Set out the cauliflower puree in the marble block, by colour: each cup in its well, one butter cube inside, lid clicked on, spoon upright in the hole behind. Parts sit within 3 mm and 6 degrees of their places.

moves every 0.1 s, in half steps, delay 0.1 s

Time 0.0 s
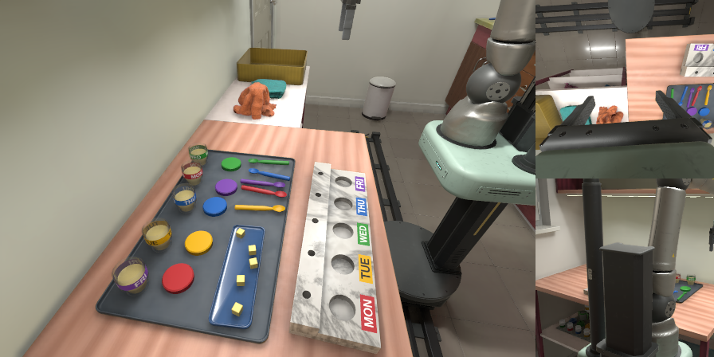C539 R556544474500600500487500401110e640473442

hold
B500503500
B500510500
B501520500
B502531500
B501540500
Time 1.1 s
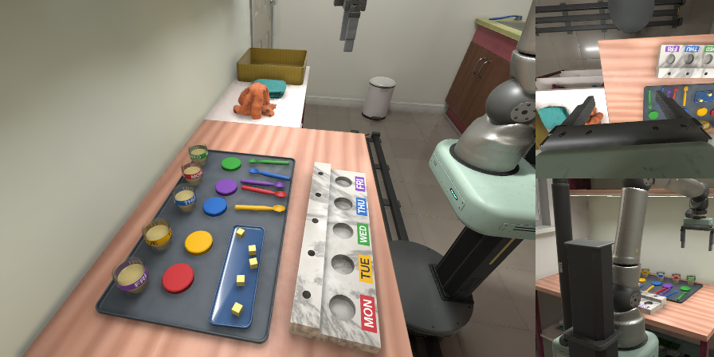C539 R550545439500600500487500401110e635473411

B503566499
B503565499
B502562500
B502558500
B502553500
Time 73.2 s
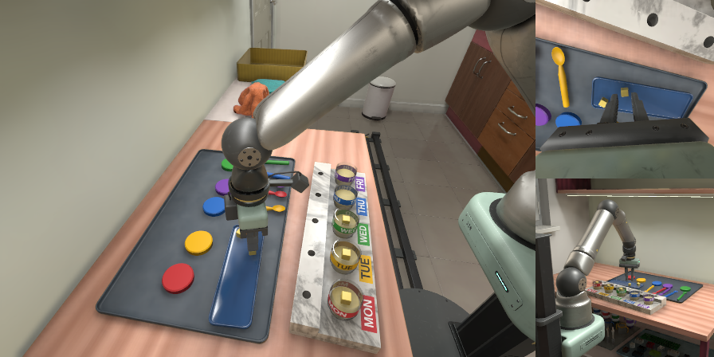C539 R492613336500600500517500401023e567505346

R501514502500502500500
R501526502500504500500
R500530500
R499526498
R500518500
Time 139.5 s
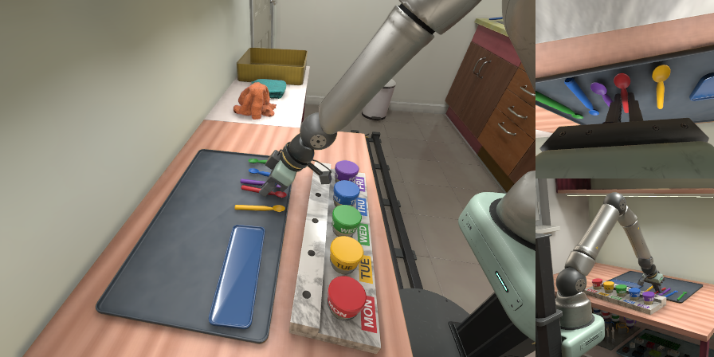C539 R497621383451586515472500404011e577497360

R511446474495502491500
R517442455491504482500
R519446445487504475500
R518456443484506470500
R515464442482508466500
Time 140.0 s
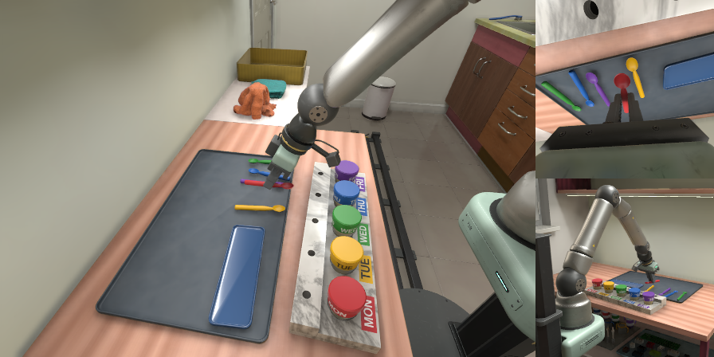C539 R501606373464593509469497405011e586489356

R517470441482506466500
R516474444483506468500
R516476444485506467500
R515478442484506465500
R516480444482508466500
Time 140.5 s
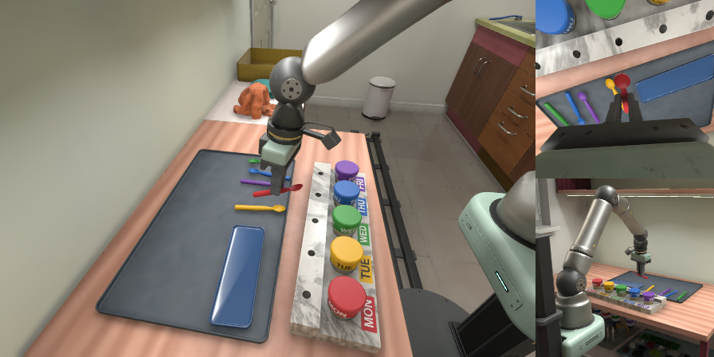C539 R505598357495600495462494408011e585490354

R514482445482508466500
R513482443482506466500
R512484446483506468500
R512484446483506468500
R512484446482506466500
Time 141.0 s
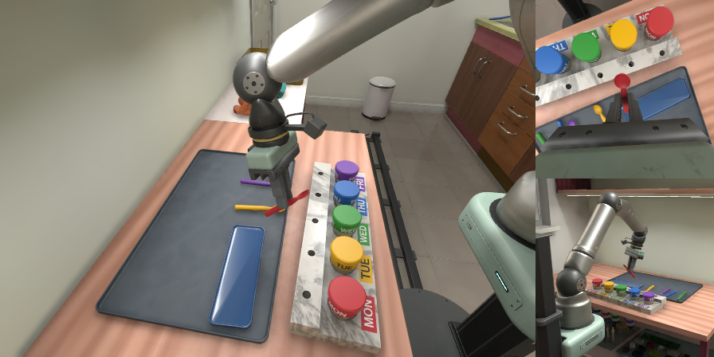C539 R509593342525594479453492412011e577496353

R512486446482508466500
R512486446483508468500
R511486447483506468500
R511490447482506466500
R511492447484508465500
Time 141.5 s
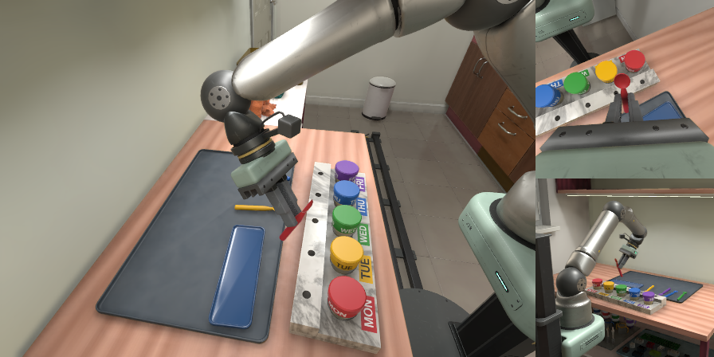C539 R512588327551578462446495416011e567506353

R511496447485508467500
R511500444484506470500
R512512442484504474500
R516522444490504481500
R511530465494504489500
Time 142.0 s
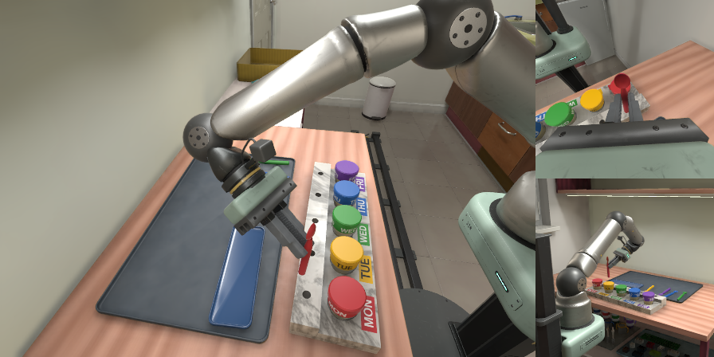C539 R516589312567554450440499420011e558518351

R504530486
R501520497
hold
hold
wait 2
R502508499
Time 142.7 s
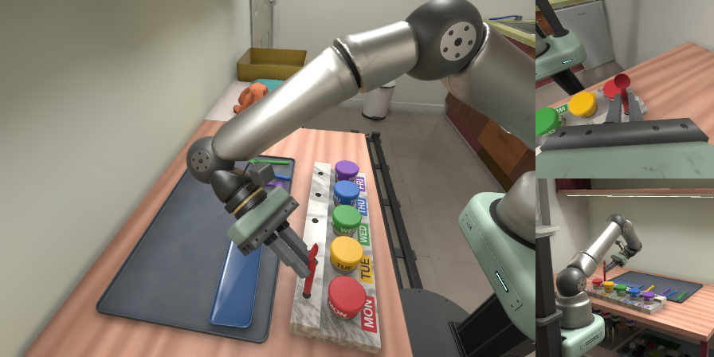C539 R517594308568552448439500421011e556522350

R502516499
R500522500
R500524500
R500526500
R500524500
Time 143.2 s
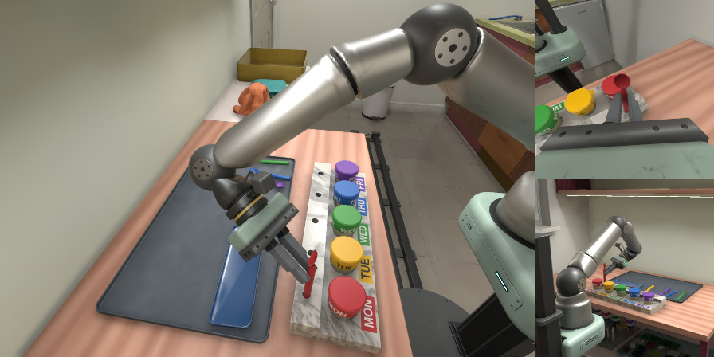C539 R517599308568552448439500421011e555524350

R500522500
R500518500
R500510500
R500504500
R500502500
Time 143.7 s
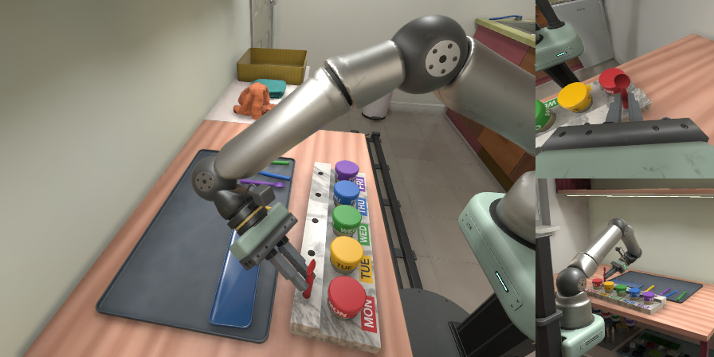C539 R517604308568552448439500421011e554527350

hold
hold
R500500500500500500514
hold
hold
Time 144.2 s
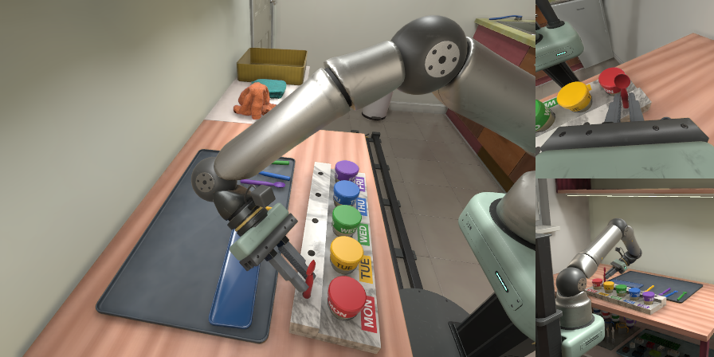C539 R517604308568552448439500421025e554527350

hold
R498498501
R488490511
R474482523501498502500
R463478542503496510500
R461480555507494517500
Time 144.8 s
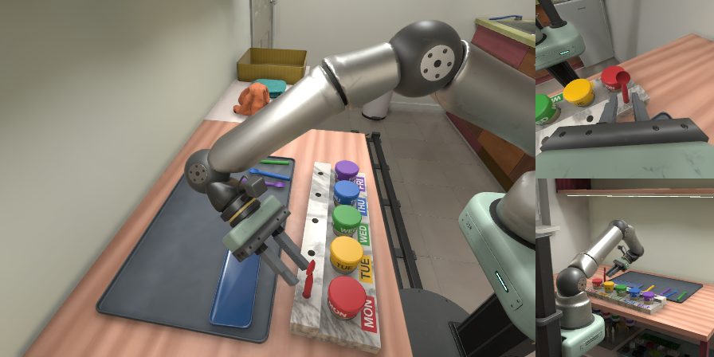C539 R513602312568553449440499420025e553528351

R468486555510490527500
R477496546512488532500
R484498542512488532500
R485500544512488532500
R484502547513488534500
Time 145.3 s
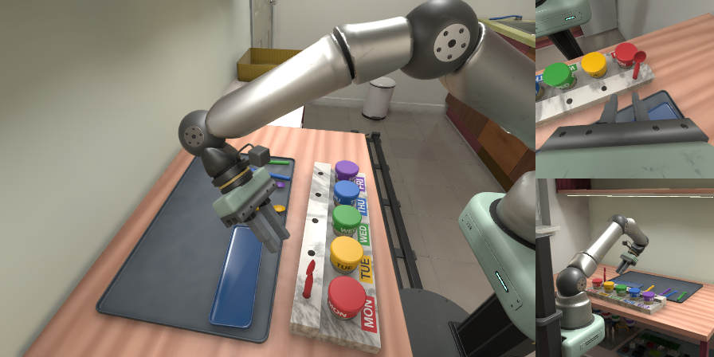C539 R506599326555574461449492414025e556522352

R486502546513488534500
R487504543513488534500
R487504543513488534500
R488504545513488534500
R489506544512488532500e535460511
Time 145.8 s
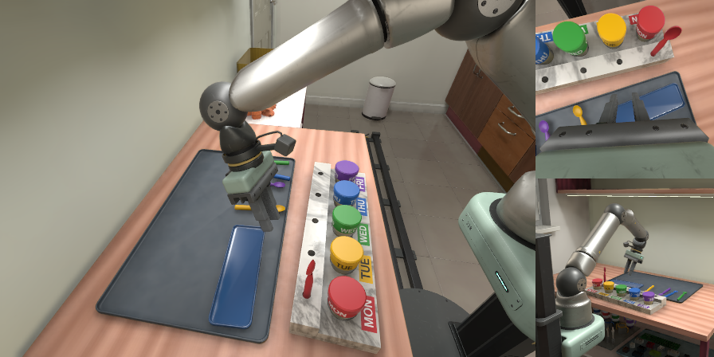C539 R502600338531592476463489408025e565509353

R489506544512488532500
R488506547513488534500
R489506544513488534500
R490508546513488534500
R490510546513488534500
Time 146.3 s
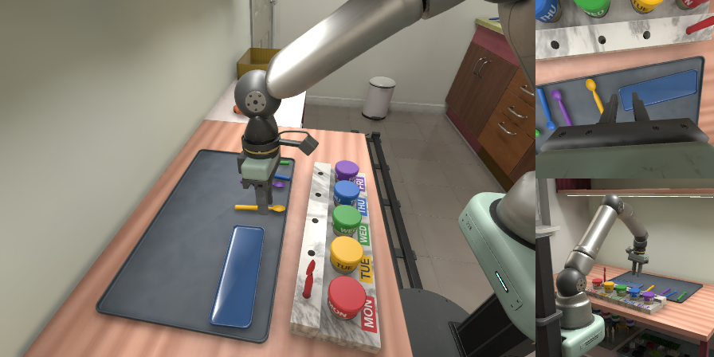C539 R498603352499600491479491403025e576497355

R491510543511488533500
R490514541512488532500
R490518541512488532500
R490524541511488530500
R491532543510490527500
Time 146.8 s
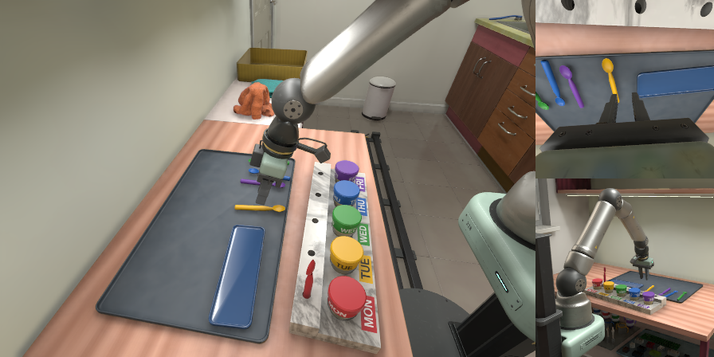C539 R496607364470595500492498400025e582493358

R493538529507494517500
R498536513
R499522503
hold
hold
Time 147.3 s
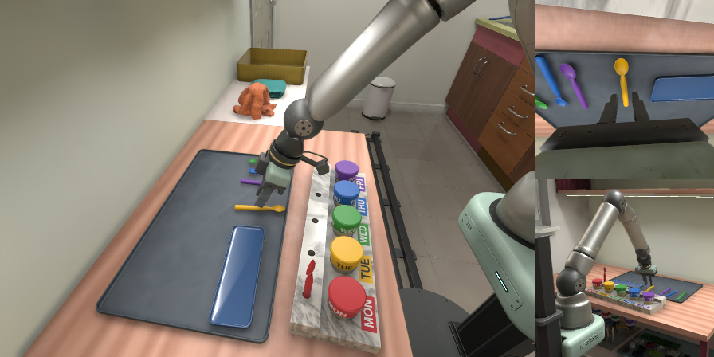C539 R495614368463593502495500400025e580495360

R500512500
R500526500
R500530500
R500526500
R500518500
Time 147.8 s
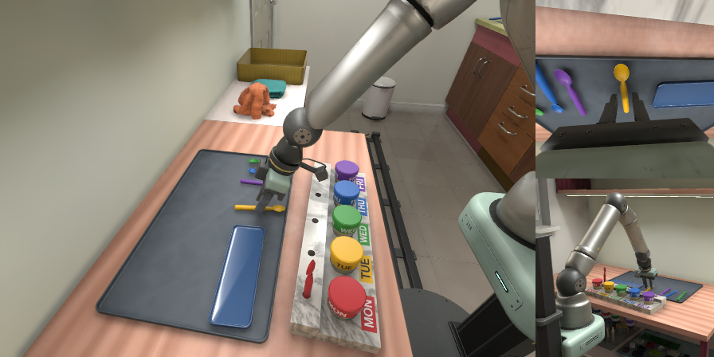C539 R495619368463593502495500400025e578497361

R500510500
hold
hold
R500500500500500500483
hold
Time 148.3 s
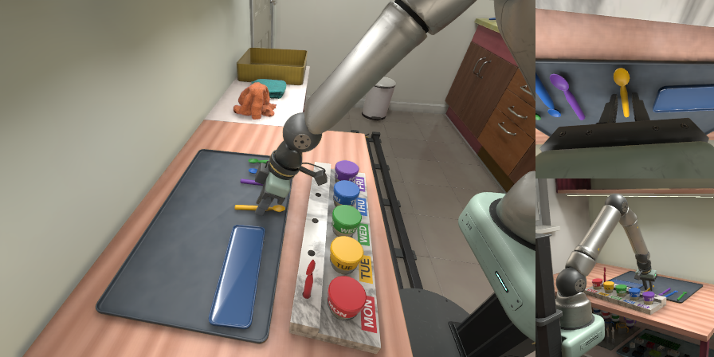C539 R495621368463593502495500400020e576499361

hold
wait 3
R502480499
R503458496499502498500
R510444488493506488500
R516442478488510477500
